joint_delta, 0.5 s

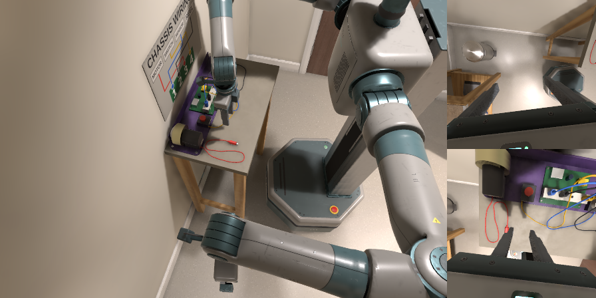R joints 103 7 -110 106 -81 69 -70, 495 60 953, -1 -1 -100, -25 -97 1, 44. L joints -9 107 10 102 107 -86 14, 461 596 1096, 0 0 -100, 0 -100 0, 128. Torso joints 727. Base. Camera 432 701 1874, 7 -48 -88, -100 -5 -5

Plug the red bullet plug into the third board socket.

R377471561305669555309500 B500500500
